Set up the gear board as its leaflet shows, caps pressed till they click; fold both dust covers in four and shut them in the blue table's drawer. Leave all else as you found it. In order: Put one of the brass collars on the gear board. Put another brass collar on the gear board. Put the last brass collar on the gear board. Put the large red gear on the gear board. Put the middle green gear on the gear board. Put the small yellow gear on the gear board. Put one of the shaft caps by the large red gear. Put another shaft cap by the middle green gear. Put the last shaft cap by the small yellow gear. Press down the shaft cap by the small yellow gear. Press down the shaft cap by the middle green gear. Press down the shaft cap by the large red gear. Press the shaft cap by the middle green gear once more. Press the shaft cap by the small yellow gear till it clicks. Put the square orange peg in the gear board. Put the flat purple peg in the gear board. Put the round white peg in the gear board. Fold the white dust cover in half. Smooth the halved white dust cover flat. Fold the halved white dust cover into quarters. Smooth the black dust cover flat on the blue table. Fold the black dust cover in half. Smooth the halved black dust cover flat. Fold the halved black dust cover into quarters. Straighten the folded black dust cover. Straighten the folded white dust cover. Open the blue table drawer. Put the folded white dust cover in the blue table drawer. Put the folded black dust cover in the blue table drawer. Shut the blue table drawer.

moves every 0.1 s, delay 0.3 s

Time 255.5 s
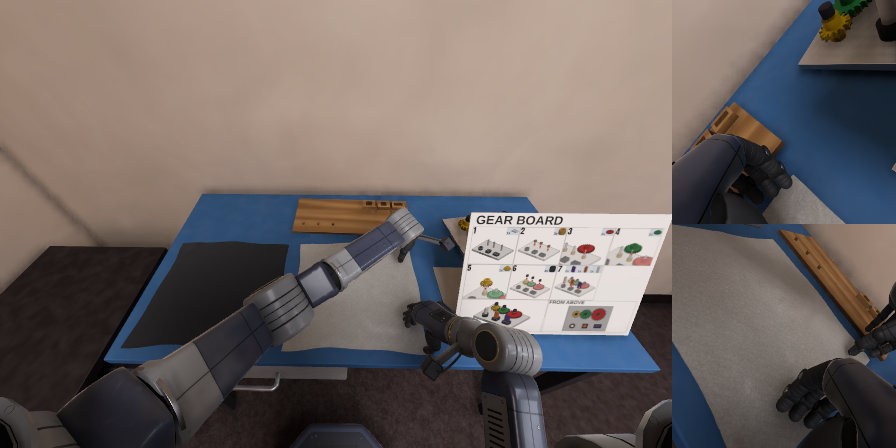C546 R547653306500600500460500591049t515515625i521579625m504579625r488580622l472582609e552631213 L550653369500600500461500408050t515485624i521421626m504420625r487420622l473418609e476601297 E500546

R499502501 L499501499
R499504502 L499503499
R499505501 L499505498
R499505500 L499505498
R499505499 L499504499
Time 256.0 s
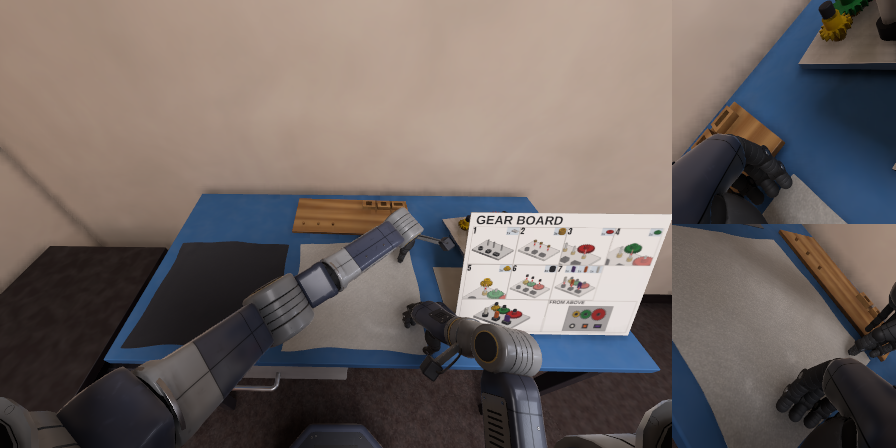C546 R547654307500600500460500591049t515515625i521579625m504579625r488580622l472582609e552631213 L550654369500600500461500408050t515485624i521421626m504420625r487420622l473418609e476601297 E500546

R500504499 L499503499
R500502499
hold
hold
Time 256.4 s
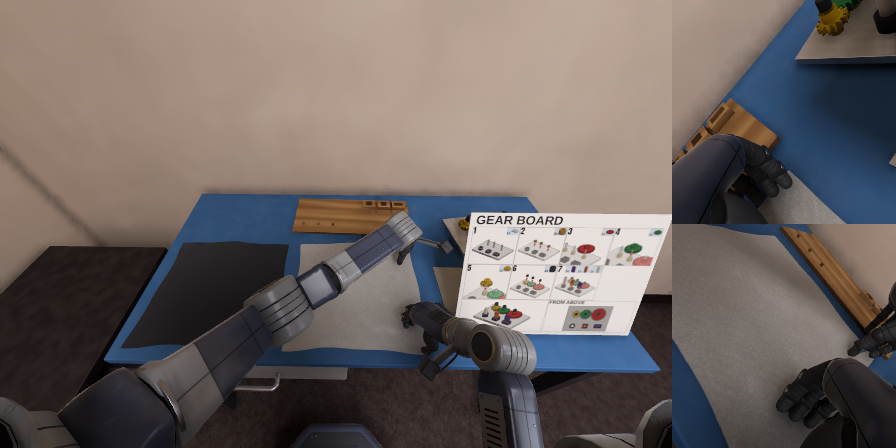C546 R547656307500600500460500591050t515515625i521579625m504579625r488580622l472582609e552631213 L550656369500600500461500408050t515485624i521421626m504421625r487420622l473418609e476601297 E500546

Rt500505500i500495500m500495500r500495500l500496500 Lt500495500i500505500m500505500r500505500l500504500
hold
Rt500505500i500495500m500495500r500495500l500496500 Li500505500m500505500r500505500l500504500
Rt500505500i500495500m500495500r500495500l500496500 Lt500496500i500506500m500505500r500506500l500504500
Rt500505500i500495500m500495500r500495500l500496500 Lt500496500i500506500m500505500r500506500l500504500
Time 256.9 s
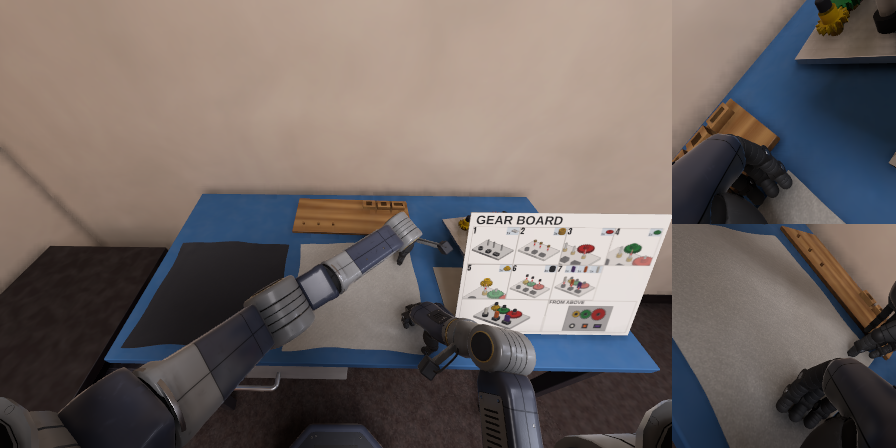C546 R547656307500600500460500591046t515516625i521577625m504577625r488577622l472579609e552631213 L550656369500600501461501408045t515483624i521423626m504423625r487423622l473420609e476602297 E500546

Rt500505500i500495500m500495500r500495500l500496500 Lt500496500i500506500m500505500r500506500l500504500
Rt500505500i500495500m500495500r500495500l500495500 Lt500495500i500506500m500505500r500506500l500504500
Rt500506500i500495500m500494500r500495500l500495500 Lt500495500i500506500m500505500r500506500l500505500
Rt500506500i500495500r500495500l500495500 Lt500494500i500506500m500505500r500506500l500505500
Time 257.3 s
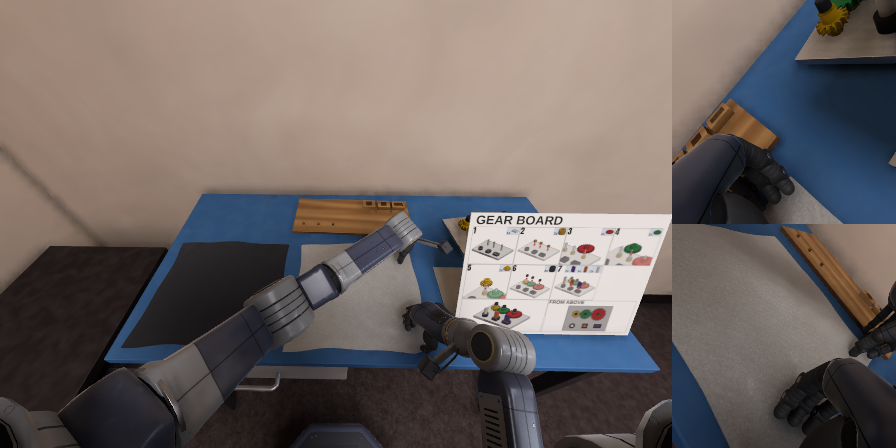C546 R547656307500600500460500591036t515520625i521570625m504572625r488571622l472574609e552631213 L550656369500600500461501408036t515480625i521430626m504429625r487430622l473425609e476602297 E500546

Rt500506499i500495500m500494499r500494500l500495500 Lt500493500i500506500m500505500r500506500l500505500
Rt500506499i500495500m500493499r500494500l500495500 Lt500493499i500506499m500505500r500506500l500505500
Rt500505500i500495500m500496499r500494500l500494500 Lt499496499i500506500m500505500r500506500l500505500
Rt500504500i500495500m500499499r500494500l500494500 Li500505500m500505500r500506500l500505500
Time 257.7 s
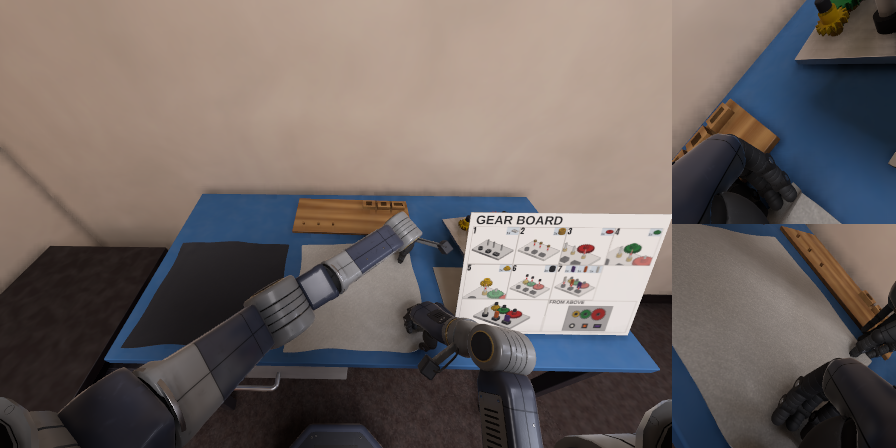C546 R547656308500600500460500591026t515526625i521564625m504569626r488565622l472568609e552631213 L550656369500600500461500408026t515477625i521437626m504436625r487438622l472431609e476602297 E500546

Rt500504500i500495500r500494500l500494500 Li500505500m500505500r500506500l500506500
Rt500504500i500494500r500494500l501494500 Lt500499500i500506500m500505500r500506499l500506500
Rt500505500i500494500r500494499l501494500 Li500506500m500505500r500506499l500506500
Rt500505500i500493499r500494499l500494500 Li500506499m500505500r500505500l500506500
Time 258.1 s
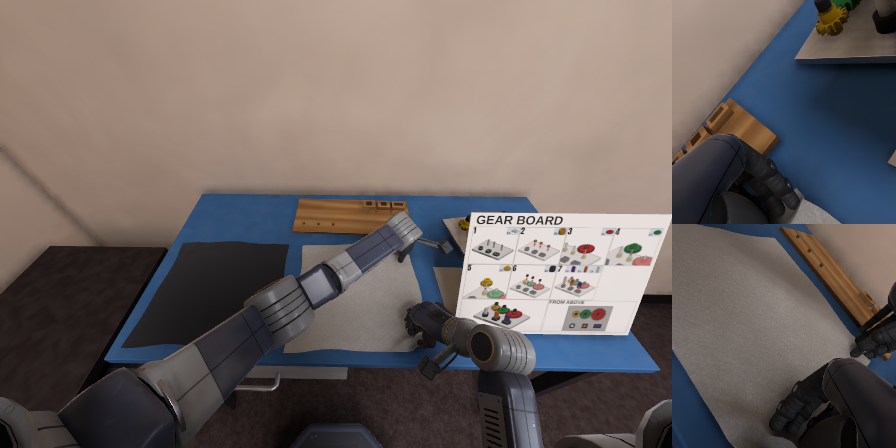C546 R547656307500600500459500591016t515531624i521558626m504566625r488557622l472561609e552631213 L550656369500600500461500408016t515474624i521444626m504442625r487446622l472438609e476601297 E500546

Rt500506500i500493499r500495500l500494500 Li500505498m500505500l500506500
Rt500506499i500494498l500495500 Lm500505500l501506500
Rt500503499i500498499r500504500l500500499 Lt500495499i500499500m500500499
Rt502518493i499490496m500495499l500504500 Lt501480495i499506498m500503498
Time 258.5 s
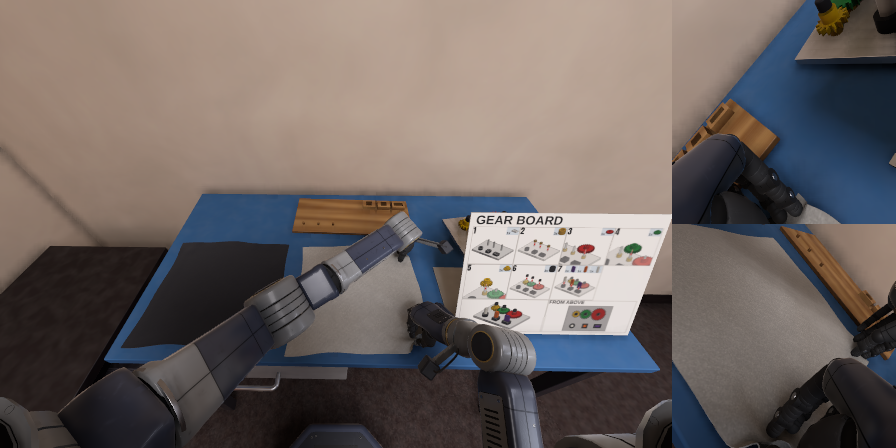C546 R547656307500600500460500591009t515535625i521552626m504567625r487549621l472553610e552631213 L550656369500600500461500408009t515474625i521451625m504448625r487452622l472446610e476601297 E500546

Rt504532485i498482492m501491497l500505500 Lt503467487i498515493m500506496
Rt506540477i497476488m501489496 Lt505462481i497520489m501510495
Rt507536479 Lt506468483i497521489m501508496
Ri498475488 L499500499t506470484
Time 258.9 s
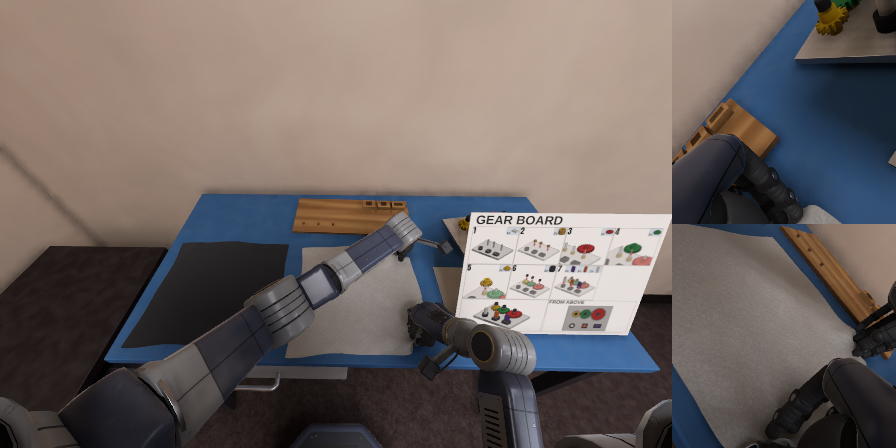C546 R547656307500600500460500591004t514539624i522551626m504565624r487552622l472553609e552631213 L550656369500600500461500408000t515463623i521454624m504452624r487453622l473451610e476602297 E500546

Rt508535480m500492497l500499500 Lt506470483m499510495
Rr500499500 Lt506469483
Rt508535479i497476487m500491497 Lm500510495
Lm501510495
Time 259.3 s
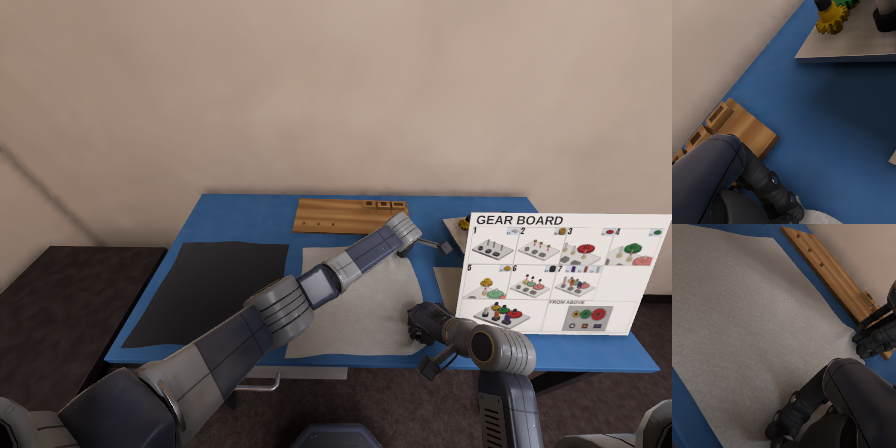C546 R547656307500600500460500591000t512543622i521551626m504563624r488552621l472555609e552631213 L550656369500600500461500408000t514458621i521454624m506453624r487453622l473451610e476602297 E500546

Lt507469483
R499500499500500500500 L499499499
hold
Lt507469482
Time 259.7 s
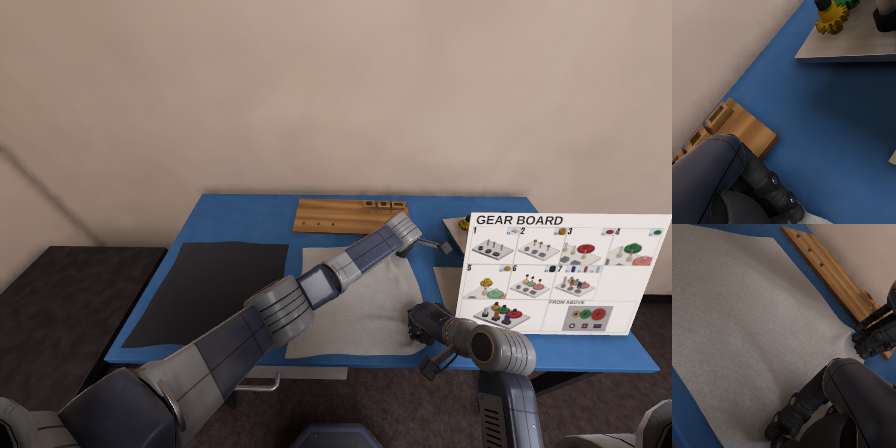C546 R547656307500600500460500591000t512543622i522551626m504563624r488551621l472554609e552631213 L550656369500600500461500408000t513456621i521454624m503455624r487453622l473451610e476602297 E500546

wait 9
Ri497476488
hold
Rt509533480
Rt509525485m500490496l500499500
Rt509522487i498485491r500499500
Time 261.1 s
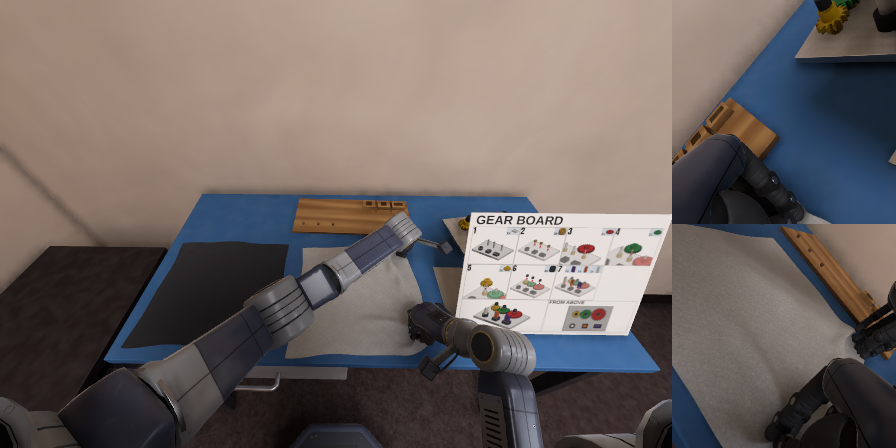C546 R547656307500600500459500591000t511553619i520543623m504563624r488551621l472554609e552631213 L550656369500600500461500408000t513456621i521454624m503455624r487453622l473451610e476602297 E500546

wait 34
R499498499 L499498499
R498495499 L498496499
R498493500m501489495 L497493499
R497491500 L497490499
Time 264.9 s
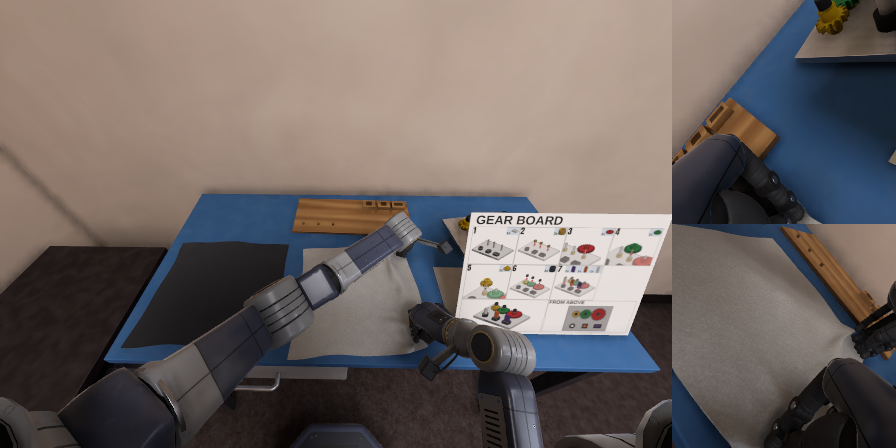C546 R547656307500600500460500591000t510556617i520540622m503564625r488550621l472553609e552631213 L550656369500600500461500408000t513456621i522453624m503455624r487453622l473451610e476602297 E500546

R496489499 L496489499
R496488499 L496488499
R497489499 L496489499
R497491499 L497490499t505481491i498511494m502502497r500496500l500496500
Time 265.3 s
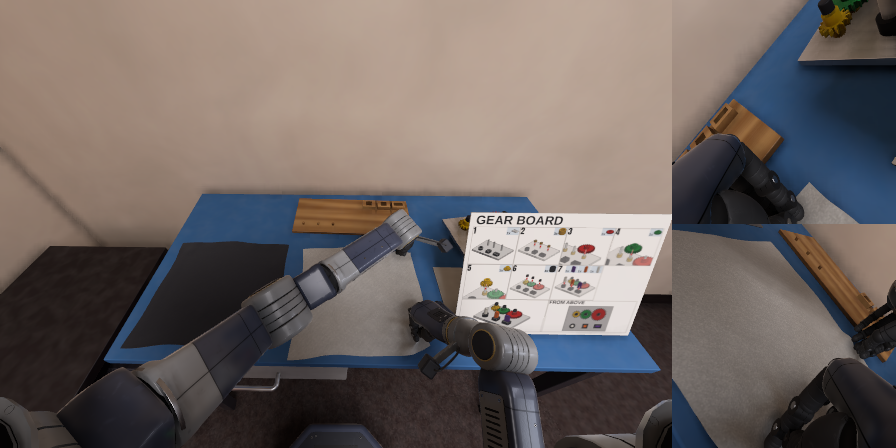C546 R546653307500600500460500591000t510557617i520540622m503564625r488550621l472553609e552631214 L549653369500600500461500408000t513456621i522453624m503455624r487453622l473451610e475602297 E500546

R498494499 Lt503489494i499507496m501500498
Lt502492496i500506497m500500499
L499499499t501501499i500503499m499499500
Lt500506502i499499501m500498501
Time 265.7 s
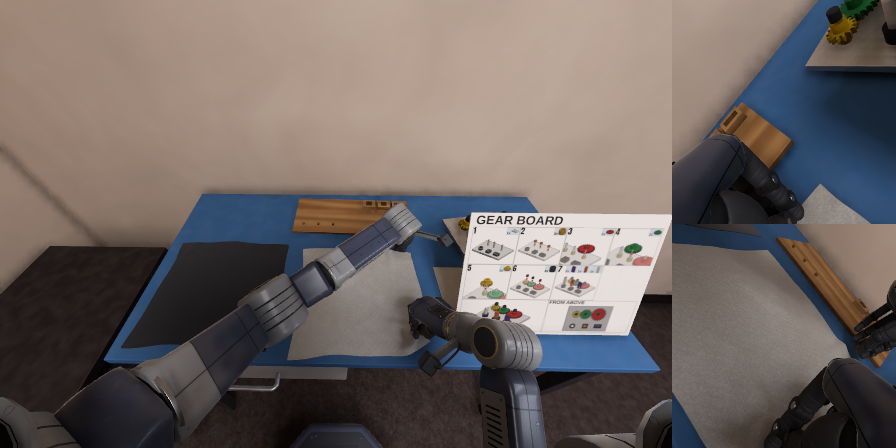C546 R545649307500600500460500591000t510557617i520540622m503564625r488550621l472553609e552632216 L548649369500600500461500408000t514456621i521451625m504453624r487451622l473449609e473602298 E500546

Lt500506502i499499501m500498501r500499500
Lt500511502i501492502m499491502r500491501l498492502
Lt500522502i501474503m500477502r499478502l497482502
L500499498t500529501i501465501m500468500r500470500l500474500
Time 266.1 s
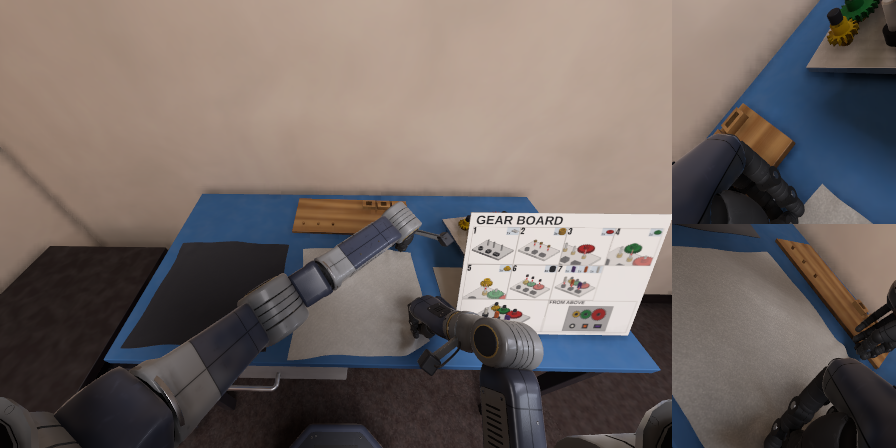C546 R545649307500600500460500591000t510557617i520540622m503564625r488550621l472553609e552632216 L548649369500600500461500408000t514460622i522450626m503451625r487449622l473447610e473602298 E500546

L500499497i500472499m501478499r501479499l500479499
L500499496501500500500i498485497m501486499l500486498
L500500495t501504500i498495498r500494499l501491498
L500500494501500499500i499499499
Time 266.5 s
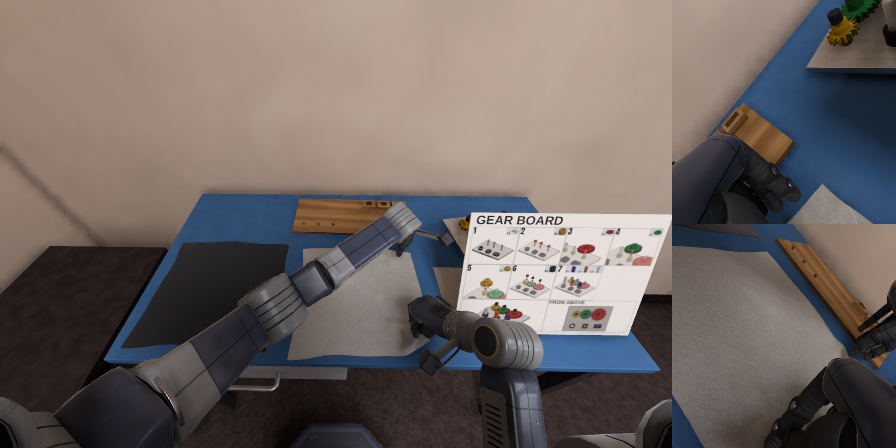C546 R545649307500600500460500591000t510557617i520540621m503564625r488550621l472553609e552632216 L548649368500600500461500408054t514488624i523419628m503420626r487420623l471421611e473602298 E500546

L500500494
L500500494
L501501493501500500500t500499500
L501502492
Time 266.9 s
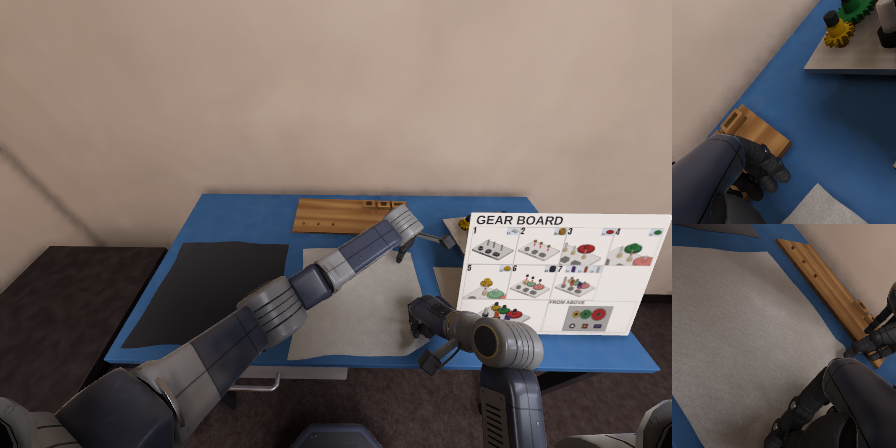C546 R545649307500600500460500591000t510557617i520540621m503564625r488550621l472553609e552632216 L548649367501600501461502408063t515493624i521414626m504415626r487415622l472413609e472604297 E500546

L501502492
L501503493
L501503494
L500504495
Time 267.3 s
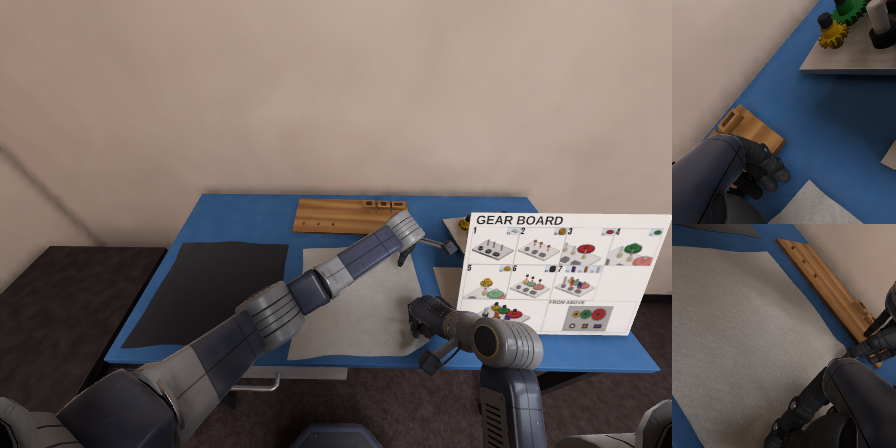C546 R545649307500600500460500591000t510557617i520540621m503564625r488550621l472553609e552632216 L549650364501600502461502408062t515492624i521414626m504414626r487414622l472412609e472606295 E500546

L500504496
L499503497
L499502498
L499502498
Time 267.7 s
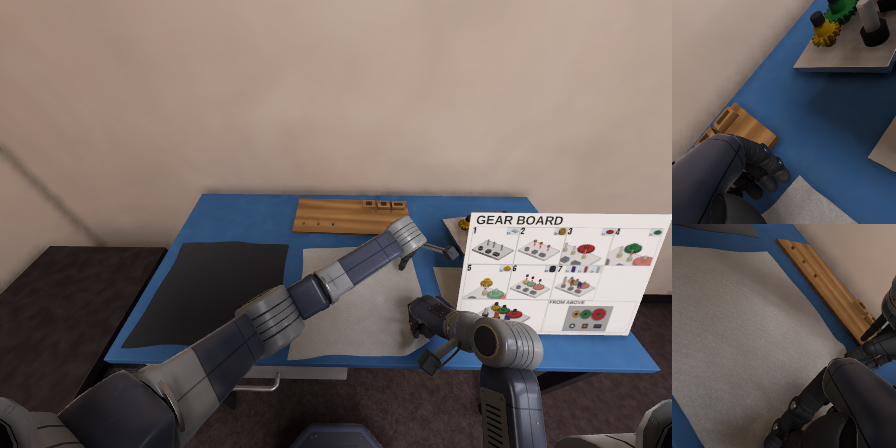C546 R545649307500600500460500591000t510557617i520540621m503564625r488550621l472553609e552632216 L550652362501600502461502408062t515492624i521414626m504414626r487414622l472412609e472607295 E500546

L500502498
hold
L499500499
hold
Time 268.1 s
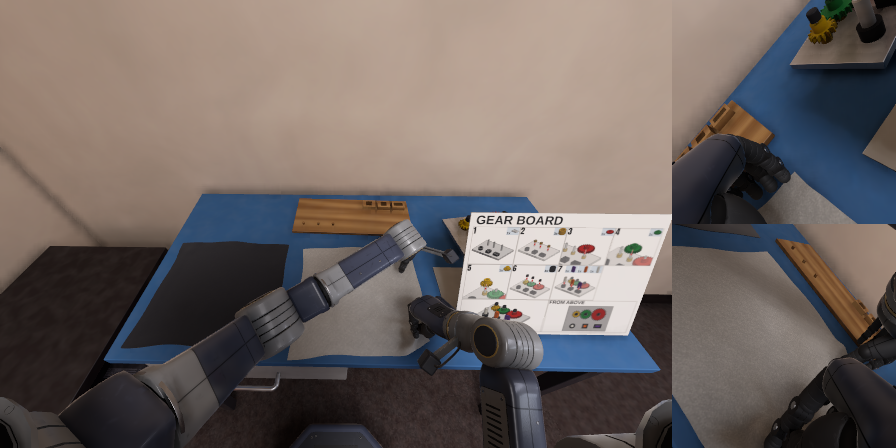C546 R545649307500600500460500591000t510557617i520540621m503564625r488550621l472553609e552632216 L550653361501600502461502408062t515492624i521414626m504414626r487414622l472412609e472608294 E500546

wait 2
L499502498501500499500
L499505498
L499506498
L499505499
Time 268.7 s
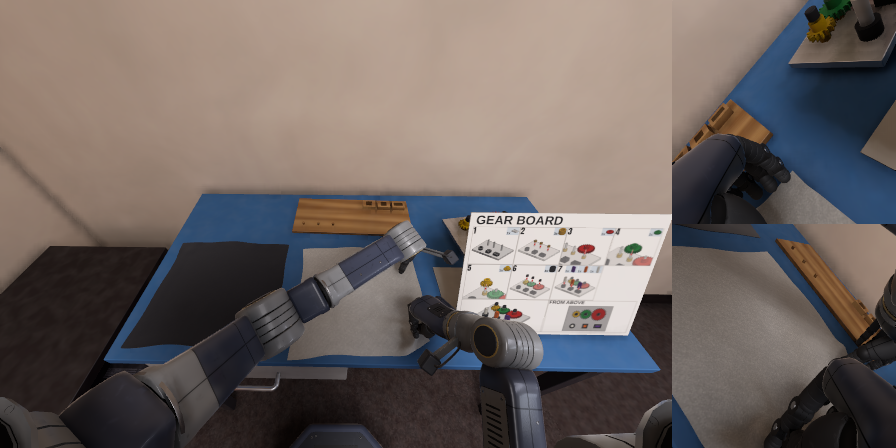C546 R545649307500600500460500591000t510557617i520540621m503564625r488550621l472553609e552632216 L550654361501600503461503408062t515492624i521414626m504414626r487414622l472412609e471608294 E500546

L499505499
L499505499
hold
hold
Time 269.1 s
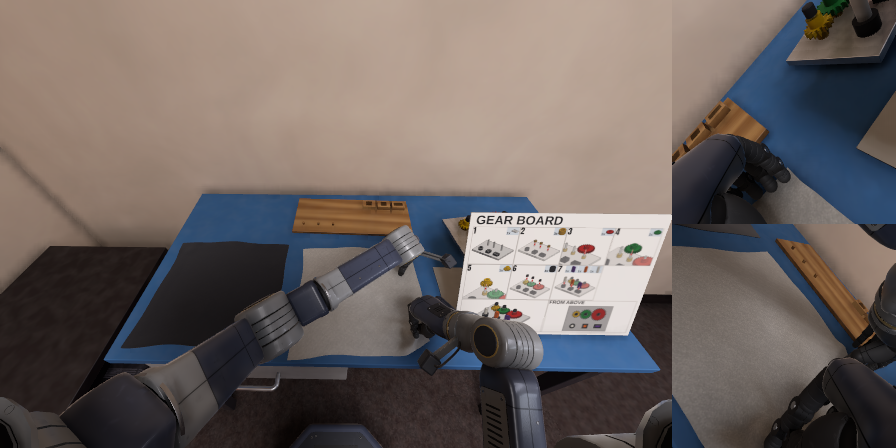C546 R546649307500600500460500591000t510557617i520540621m503564625r488550621l472553609e552632217 L550656361502600503461504408063t515492624i521414626m504414626r487414622l472412609e471609293 E500546

Lt501494501i500502500m500504500r500504500l500505500
Lt501486501i500510500m500512500r500512500l500513500
Ri498487492 Lt501487500m500513499r500512500l500513500
Lt501489500i500511500m500507500r500507500l500505500
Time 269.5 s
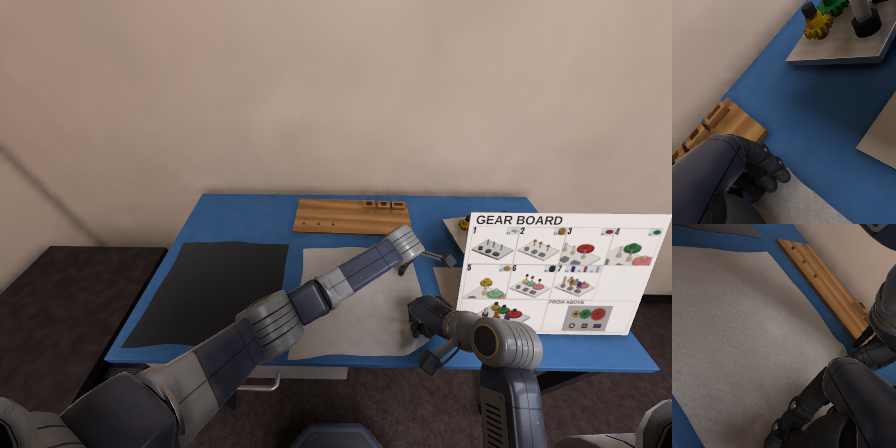C546 R546649308500600500460500591000t510557617i520540621m503564625r488550621l472553609e552632217 L550656361502600503461503408063t514493624i521415626m504415626r487415622l472414609e472608294 E500546

L498506499t501491500m500505500r500505500l500503500
Lt501497500i500505499
Lt501496500
Lt501494500
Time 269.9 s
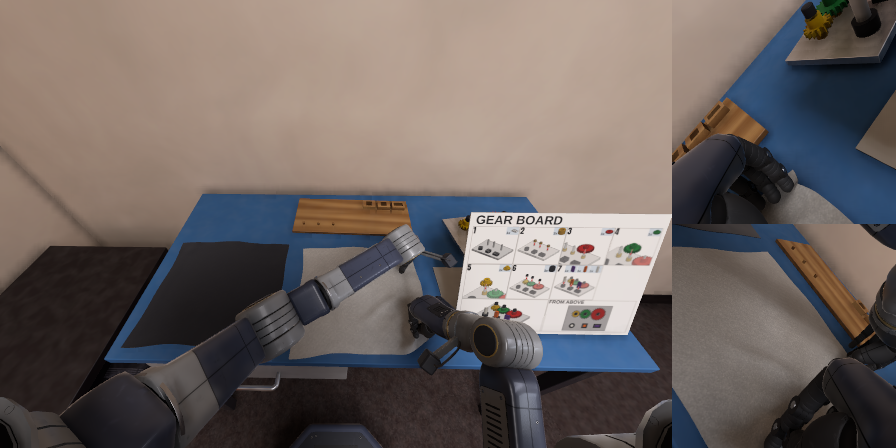C546 R546649308500600500460500591000t510557617i520540621m503564625r488550621l472553609e552632217 L550656361502600503461503408040t514483625i521428626m504427626r487427622l472425609e472608294 E500546

hold
Lt501494499i500502500m500502499r500506500l501507500
Lt502487497i499507499m500505499r500507500
Lt502482496i499509498m500506498
Lt502486497r500503500l500503500
